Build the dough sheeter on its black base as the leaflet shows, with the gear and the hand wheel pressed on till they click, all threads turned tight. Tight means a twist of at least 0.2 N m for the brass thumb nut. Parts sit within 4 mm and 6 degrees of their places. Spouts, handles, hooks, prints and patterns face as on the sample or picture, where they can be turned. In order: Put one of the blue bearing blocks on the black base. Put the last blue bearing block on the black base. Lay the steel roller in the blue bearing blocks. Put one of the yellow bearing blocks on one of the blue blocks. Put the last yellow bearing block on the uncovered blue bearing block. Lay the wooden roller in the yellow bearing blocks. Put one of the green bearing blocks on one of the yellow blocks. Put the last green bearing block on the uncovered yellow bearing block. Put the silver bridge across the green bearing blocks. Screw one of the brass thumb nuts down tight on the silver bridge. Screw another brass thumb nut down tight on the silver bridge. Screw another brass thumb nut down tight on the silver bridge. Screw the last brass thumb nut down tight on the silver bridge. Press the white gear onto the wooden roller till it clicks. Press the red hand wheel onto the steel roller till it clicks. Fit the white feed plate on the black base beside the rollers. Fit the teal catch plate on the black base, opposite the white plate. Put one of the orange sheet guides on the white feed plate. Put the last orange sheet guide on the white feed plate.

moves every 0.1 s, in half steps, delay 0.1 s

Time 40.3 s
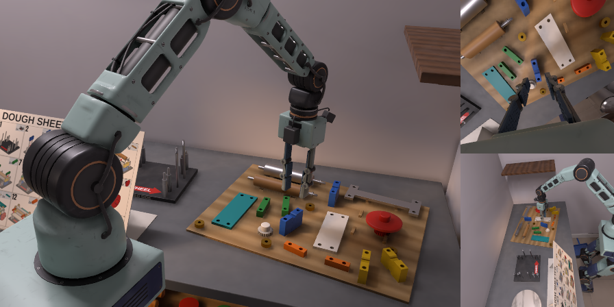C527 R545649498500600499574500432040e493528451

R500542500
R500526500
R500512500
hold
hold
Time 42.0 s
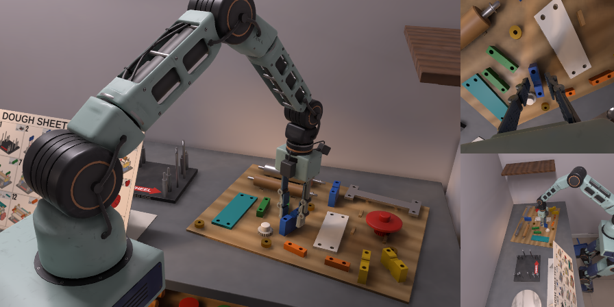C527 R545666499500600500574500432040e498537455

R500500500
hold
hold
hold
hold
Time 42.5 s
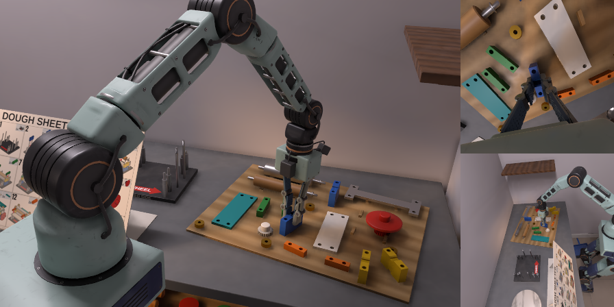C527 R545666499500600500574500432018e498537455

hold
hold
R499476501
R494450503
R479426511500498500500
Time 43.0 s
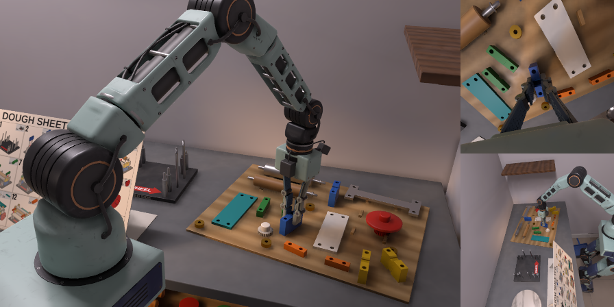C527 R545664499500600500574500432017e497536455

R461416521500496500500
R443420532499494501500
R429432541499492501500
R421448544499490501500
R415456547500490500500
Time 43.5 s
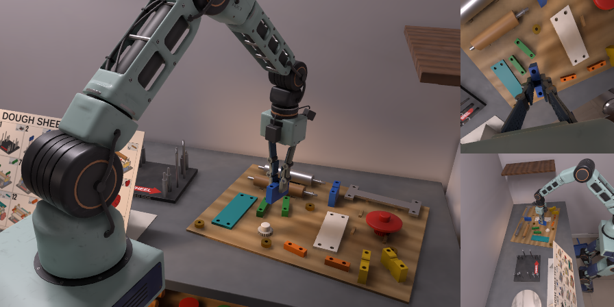C527 R533644505500600500576500436017e486524452

R412466547500490500500
R410474550501488501500
R406478551500488503500
R407482550499490501500
R408484551500490500500
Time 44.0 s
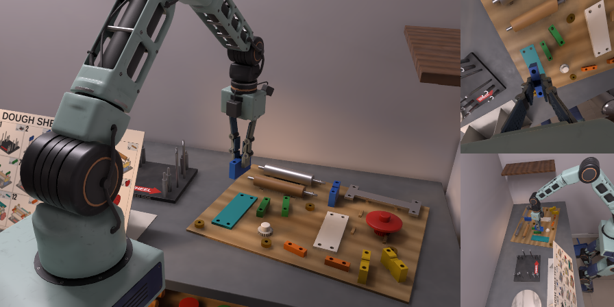C527 R506634520500600500583500445017e471519455

R407484553500490500500
R407484550500490500500
R408486548501488501500
R407486550501488501500
R408486551501490501500
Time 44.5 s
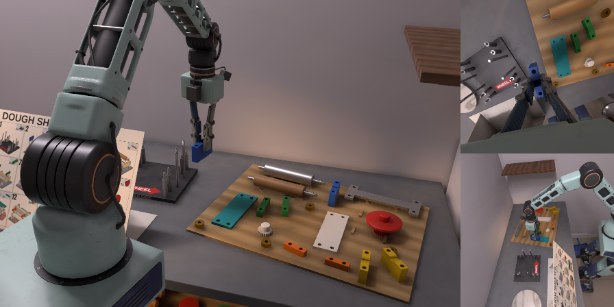C527 R483631533500600500588500452017e463520459

R406486551500490500500
R407486550500488500500
R407486550500488500500
R410488550501490501500
R407488550501490501500
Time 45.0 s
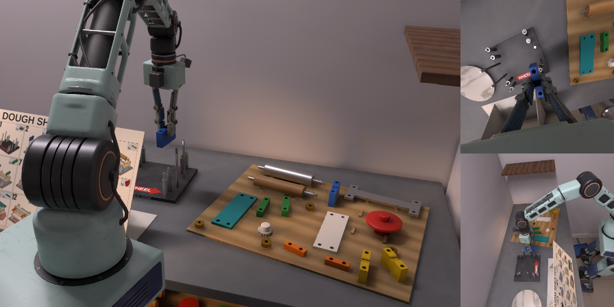C527 R458627547500600500592500462017e452525466

R407490550501490501500
R407496550500488500500
R412500547500488500500
R428510539501492501500
R449516529501494501500
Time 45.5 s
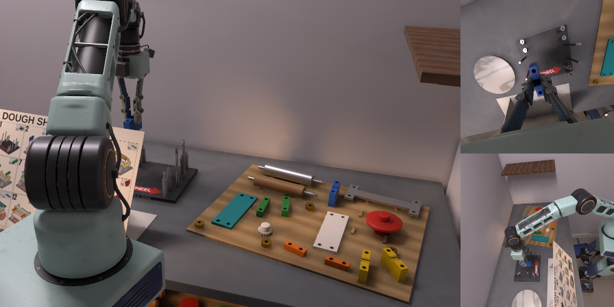C527 R433625560500600499596500472017e441538476

R475520515
R492518503
R500510500
hold
hold
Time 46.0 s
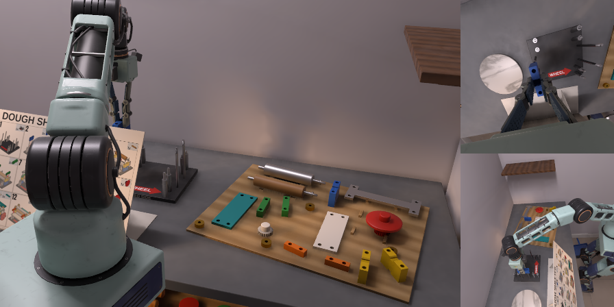C527 R425629564500600500597500474017e438545479

hold
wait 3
R503492503
R504486507
R507494510
R507504510501502499500
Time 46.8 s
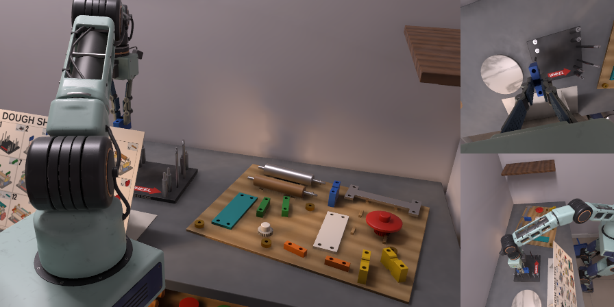C527 R426627565500600500597500474017e438545479

hold
hold
R500500500
hold
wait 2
R497508500
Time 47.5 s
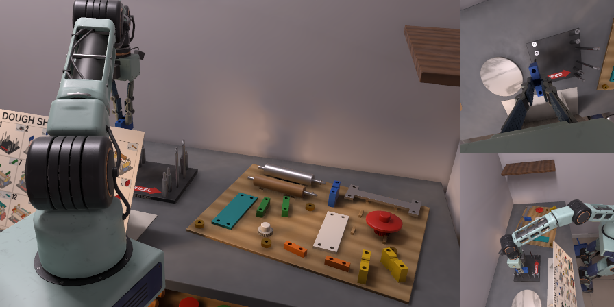C527 R427628566500600501596500474017e438547480

R496516499
R496520499
R499518499
R500520500
R501520501
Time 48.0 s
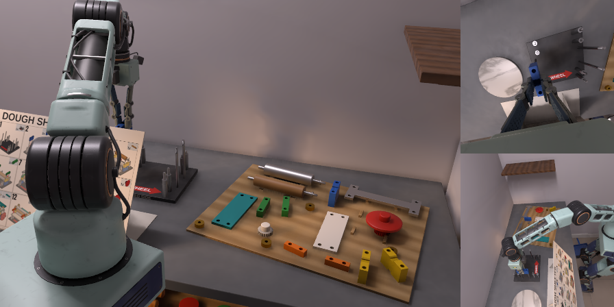C527 R426633566500600501596500474017e438548481

R500518500
R500516500
R500510500
hold
hold
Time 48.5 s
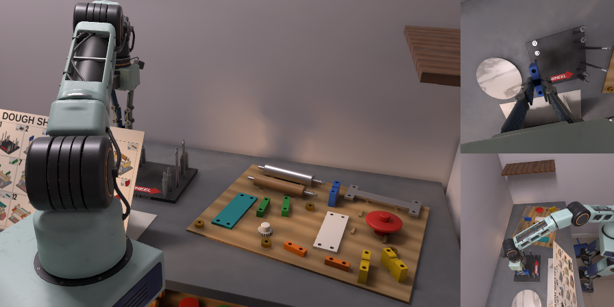C527 R426635566500600501596500474017e438549481

R500504500
R501498501499498499500
R503504500
R501508499500500500500
R501510499
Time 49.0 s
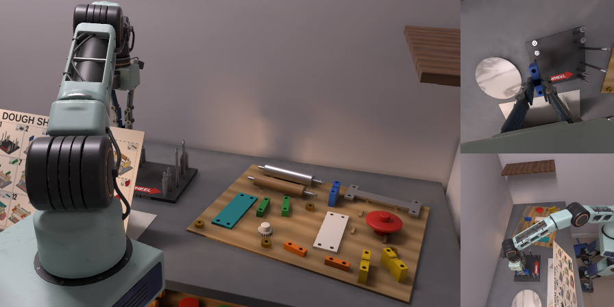C527 R426635566500600500597499474017e438550481

hold
hold
R500502500
R501498501
R501502501
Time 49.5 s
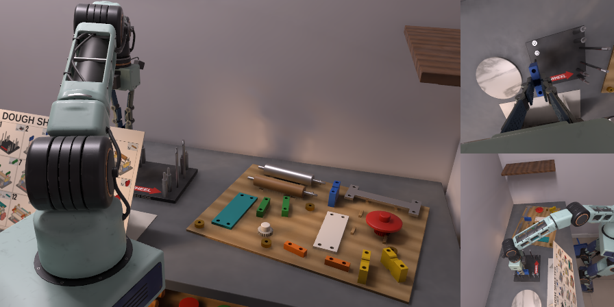C527 R426635566500600500597500474017e438550481

R501508501
R501510501
hold
hold
R500502500
R500498500
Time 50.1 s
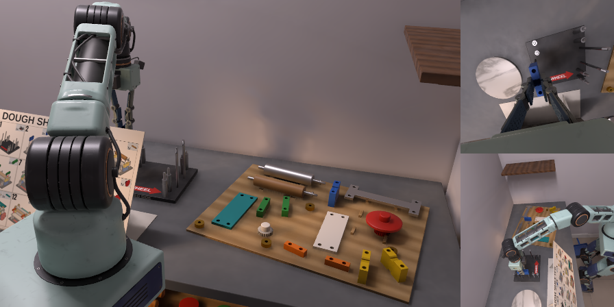C527 R427635566500600500597500474017e438550482

R500502497
R500508497
R500510497
hold
hold
R500504500
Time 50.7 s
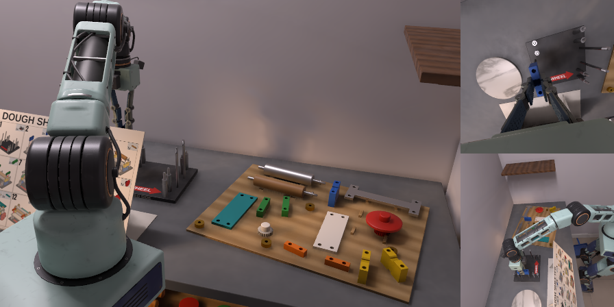C527 R426635566500600500597500474017e438549481

R501498501
R501502501
R501508501
R501510501
hold
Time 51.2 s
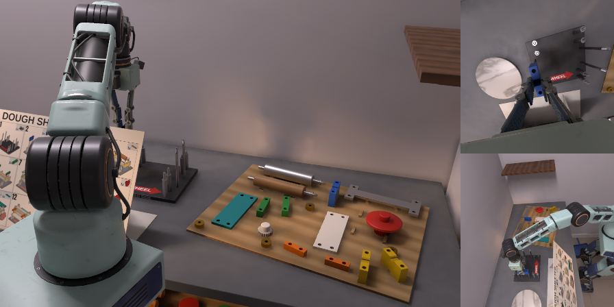C527 R427635566500600500597500474017e438550481

hold
R501500501
R501490501
R501480501
R501472501
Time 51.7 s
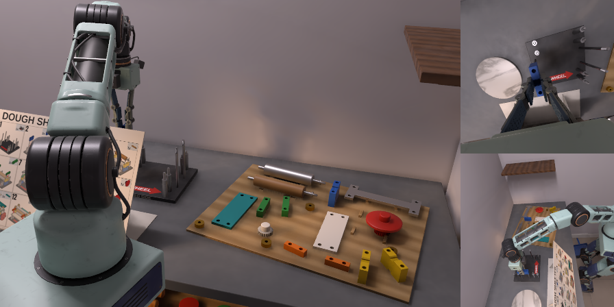C527 R427633566500600500597500474017e438549481

R501472501
R501476501
R500486500
hold
hold
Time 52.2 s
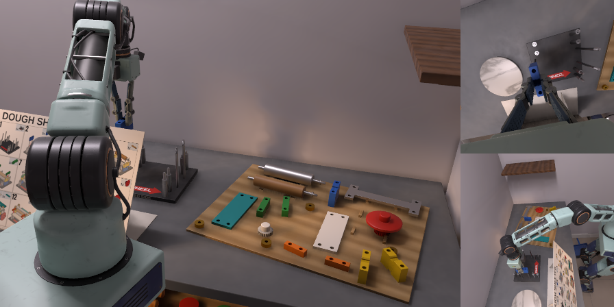C527 R427629566501600500597500474017e438548480

hold
R500500500
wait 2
R499508499
R499514499
R497518500
R499516501
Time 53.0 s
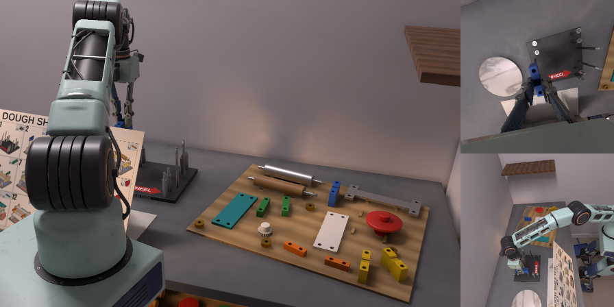C527 R426630566501600500597499474017e438548480

R500518500
R501518499
R500516500
R500514500
R500510500
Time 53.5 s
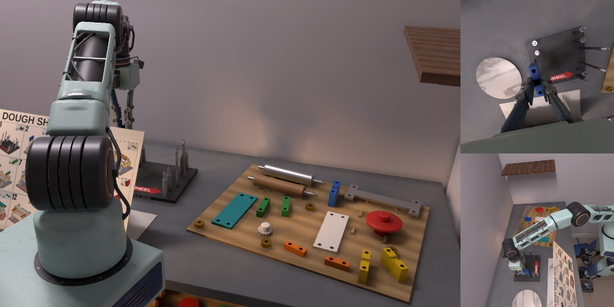C527 R426635566500600500597500474017e438549481

hold
hold
R500502500
R500498500
R501502499
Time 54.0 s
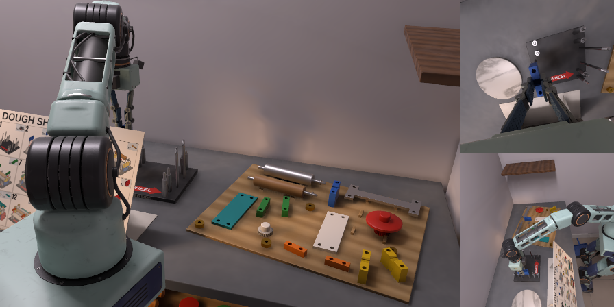C527 R426635566501600500597499474017e438549481

R501508499500502500500
R501510499
hold
hold
hold
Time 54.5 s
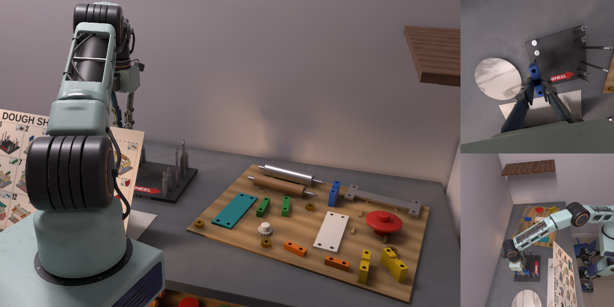C527 R426637566500600500596500473017e438549481

hold
R501520501
R501540501
R501556499
R501560499
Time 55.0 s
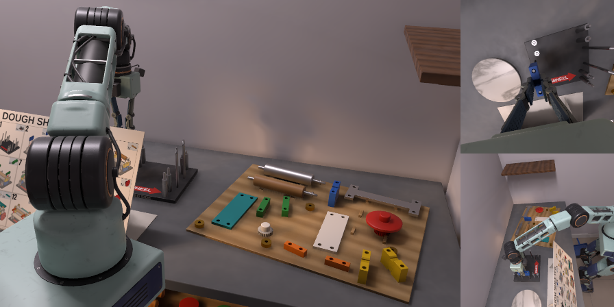C527 R426642566500600500596500473017e438551482

R501562499
R503564500
R503560500
R503554500
R503538500
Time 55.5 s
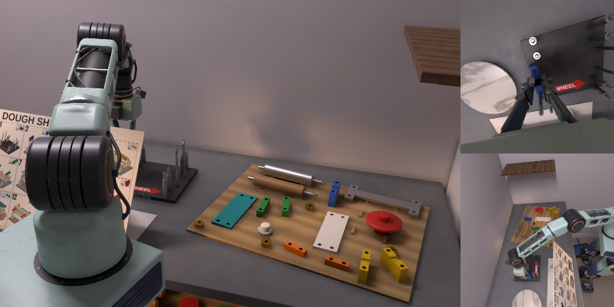C527 R426659566500600500596500474017e437559485

R503524500
hold
hold
R503504500500500500510
R503504500500500500508
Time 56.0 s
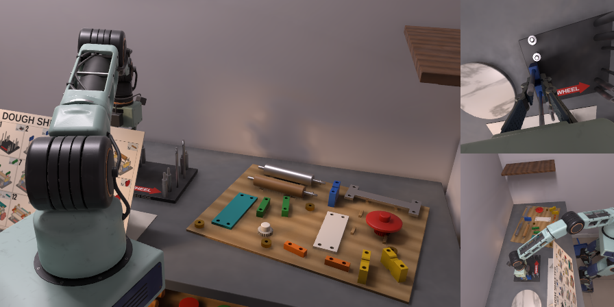C527 R426663566500600500596500474017e437562485

hold
hold
hold
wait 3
R499500499
hold
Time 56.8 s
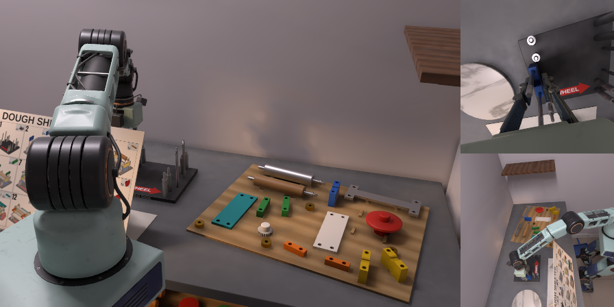C527 R427663566500600500596500474026e437562485

hold
hold
R500476500
R499448501
R499418501
R500402500
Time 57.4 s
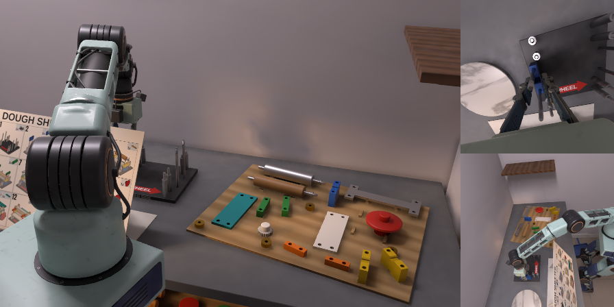C527 R427658566500600500596500474026e437559485

R503396500
R511402497
R541422492501500499500
R574444485503502497503
R596466480504502498500
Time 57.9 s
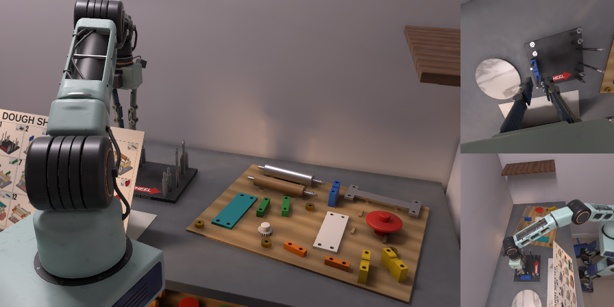C527 R430633565501600501596499474026e440545479

R604484479504502498500
R604498479504502498500
R607504479504502498500
R605508478504502498500
R605510478504502498500
